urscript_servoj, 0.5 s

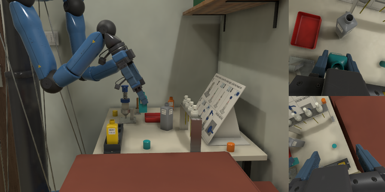R joints -5 11 126 0 -108 0, 540 -176 303, 50 5 -87, 9 -100 0, 94. L joints -24 2 109 -18 -89 39, 506 103 151, 44 15 -89, 31 -95 0, 44. Torso joints 752. Base. Camera 829 -1162 466, -24 95 -22, 97 25 -1
servoj([-0.0853, 0.2005, 2.2002, 0.0039, -1.8787, 0.0016]) # right
rq_move(0) # right
servoj([-0.4168, 0.0299, 1.8940, -0.3168, -1.5564, 0.6739]) # left
rq_move(135) # left
set_torso([0.752])
set_base([0.000, 0.000, 0.0000])

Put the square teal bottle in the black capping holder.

servoj([-0.7120, -0.1053, 1.9373, -0.3957, -1.5609, 0.9508]) # left
rq_move(149) # left
set_base([0.000, 0.000, 0.0001])
